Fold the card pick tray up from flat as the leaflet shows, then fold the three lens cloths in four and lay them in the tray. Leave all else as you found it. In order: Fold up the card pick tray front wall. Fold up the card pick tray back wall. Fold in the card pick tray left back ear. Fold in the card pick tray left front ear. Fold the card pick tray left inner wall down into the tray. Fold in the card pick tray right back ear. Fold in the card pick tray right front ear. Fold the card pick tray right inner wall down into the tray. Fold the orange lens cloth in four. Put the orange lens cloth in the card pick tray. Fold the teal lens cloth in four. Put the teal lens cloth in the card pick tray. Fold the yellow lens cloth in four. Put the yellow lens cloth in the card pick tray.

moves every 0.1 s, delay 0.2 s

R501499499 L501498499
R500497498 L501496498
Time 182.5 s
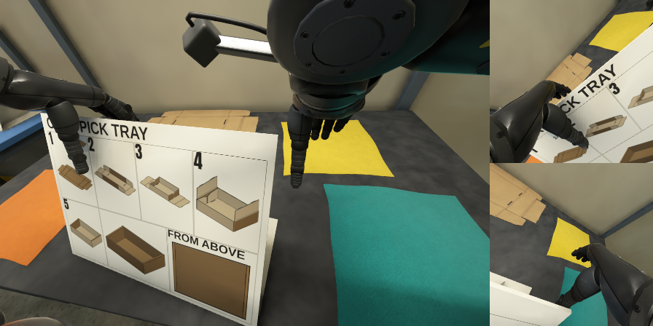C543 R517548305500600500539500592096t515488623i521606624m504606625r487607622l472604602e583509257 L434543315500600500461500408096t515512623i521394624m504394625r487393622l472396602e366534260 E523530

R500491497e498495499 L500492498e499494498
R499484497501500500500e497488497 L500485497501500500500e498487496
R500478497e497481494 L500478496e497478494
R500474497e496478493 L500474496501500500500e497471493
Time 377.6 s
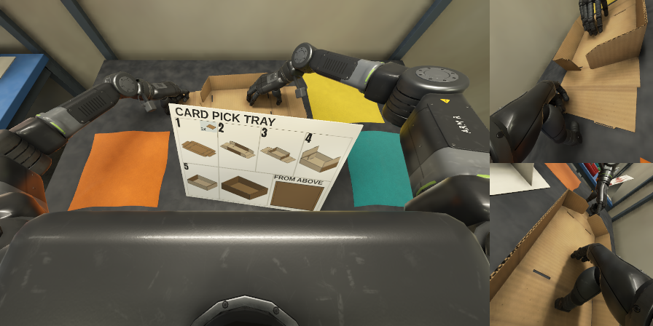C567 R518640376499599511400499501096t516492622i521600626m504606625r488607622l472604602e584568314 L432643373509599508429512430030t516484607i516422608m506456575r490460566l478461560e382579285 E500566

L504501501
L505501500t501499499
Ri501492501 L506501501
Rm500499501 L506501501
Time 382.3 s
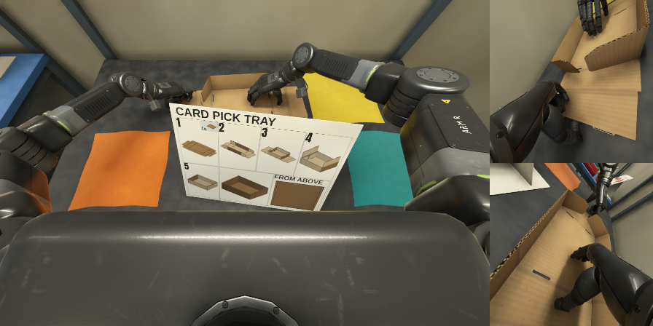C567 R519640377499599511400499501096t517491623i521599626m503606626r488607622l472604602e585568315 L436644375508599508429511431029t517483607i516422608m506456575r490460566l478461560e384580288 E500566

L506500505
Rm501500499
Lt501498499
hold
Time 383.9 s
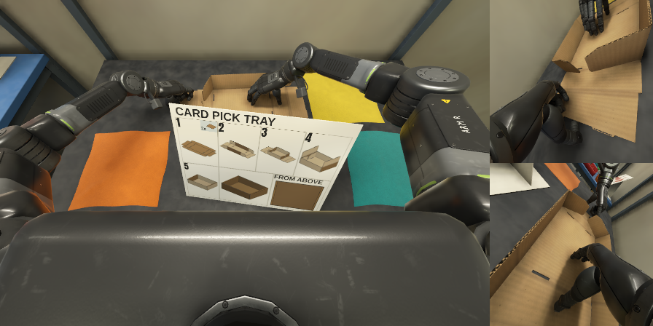C567 R519640377499599511400499502096t515488623i520597627m505607625r488607622l472604602e584568315 L436644376508599508429511430029t516483607i516422608m506456575r490460566l478461560e385580289 E500566

hold
L506502501
L506502501
Ri504495501 L507502501
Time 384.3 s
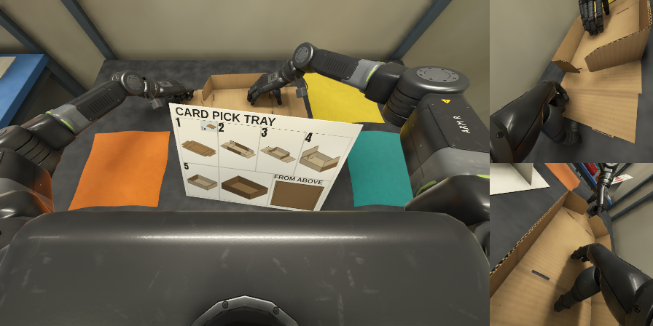C567 R519640377499599511400499502096t515488623i521598626m505607625r488607622l472604602e584568315 L436644376508599508429511430029t515484607i516422608m506456575r490460566l478461560e385580289 E500566

Ri504494502 Lt502498499
hold
Ri503493502 L507502502t503498499
hold
Ri503494501 Lt504498499
hold
Ri504495501 Lt504498499
hold
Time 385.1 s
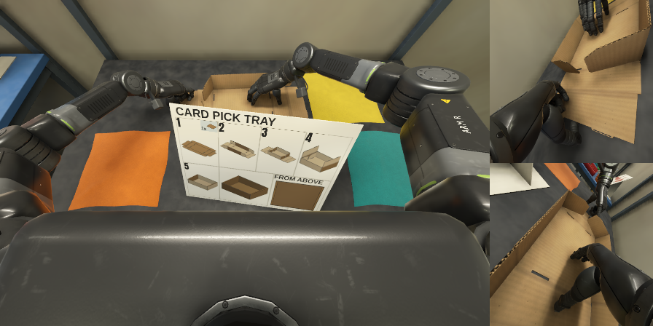C567 R519640377499599511400499502096t515488623i521597626m505607625r488607622l472604602e585568315 L437644376508599508429511430029t515484607i516422608m506456575r490460566l478461560e385580289 E500566

Ri504496501 Lt504498499
hold
L508503501
L508505501
Ri503496501 L508506501t504497499
L508507501
Lt505497499
L508508501
hold
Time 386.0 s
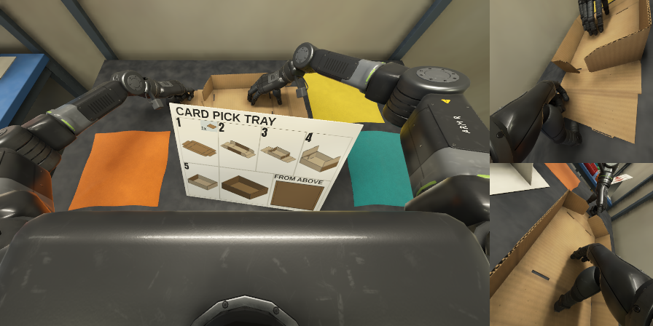C566 R519640377499599511400499502096t515488623i520598626m505607625r488607622l472604602e585568315 L437644376508599508429511430029t515484607i516422608m506456575r490460566l478461560e385580289 E500566

Ri504496501 L508508501
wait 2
L509508501
Ri504497501
hold
L510508501
hold
Ri504498500
Ri505498500 L511507501
Ri505499500
Ri505498501
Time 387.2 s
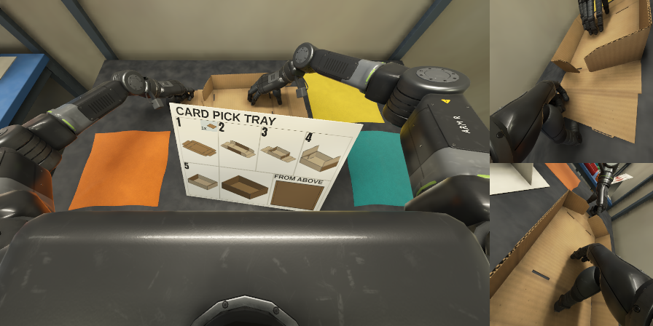C566 R519640377499599511400499502096t515488623i520598626m505607625r488607622l472604602e585568315 L437644376507599508429511430029t515484607i516422608m506456575r490460566l478461560e385580289 E500566

Ri504497501 L511508501
hold
Ri504498500
hold
Ri504497501
